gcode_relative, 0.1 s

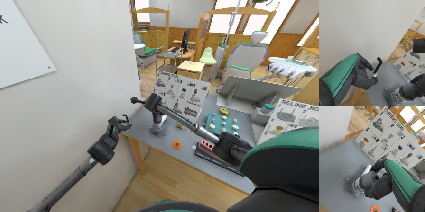R 504 -172 142, 0 1 -100, 79 -62 0, 52, tips 15 13 125, 24 80 125, 6 80 125, -10 41 66, -22 39 60. L 479 1 179, 44 -70 -57, -85 -53 -1, 9, tips 15 -30 124, 15 -65 125, 7 -45 65, -10 -42 58, -22 -41 53. Base. Head -20 40. Camera 86 -29 611, 71 -26 -65, -34 -94 0

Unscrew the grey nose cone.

T1 G91 G1 X0.2 Y-0.1 Z0.8 A-0.3 B0.1 C-0.6 S45.3
T1 M100 (thumb) 0.0 1.9 0.0
T1 M100 (index) 0.0 -3.5 0.0
T1 M100 (middle) 0.0 -3.4 0.1
T2 G91 G1 X0.0 Y0.0 Z0.0 A0.0 B0.0 C0.0 S0.0
